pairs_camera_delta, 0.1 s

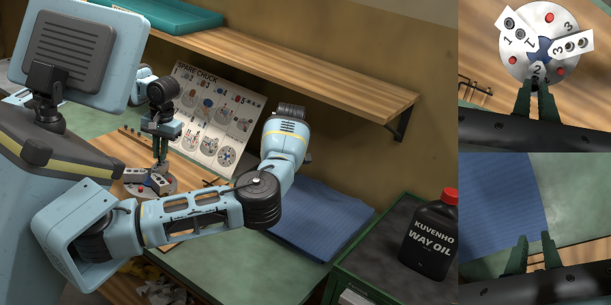R 131 90 1336, -11 86 50, -67 30 -67, 22. L -206 7 1438, -12 86 50, -91 -29 29, 12. Base. Camera 893, 11 -86 -50

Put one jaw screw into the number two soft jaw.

L: position x=-1 y=+4 z=+2 grip=-12 | base forward=+0 left=+0 turn_left=+0.0
